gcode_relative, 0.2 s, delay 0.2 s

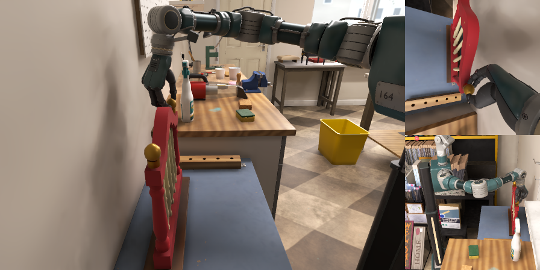R 571 -318 1093, -32 -35 -88, 70 54 -47, 22, tips 13 29 124, 25 66 125, 7 65 125, -10 42 56, -22 41 51. Base. Camera 652 389 1295, -23 -88 -41, -97 25 -1

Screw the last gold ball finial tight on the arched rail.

G91 G1 X-0.4 Y-1.5 Z0.1 A-0.3 B-0.3 C-23.2 S7.0
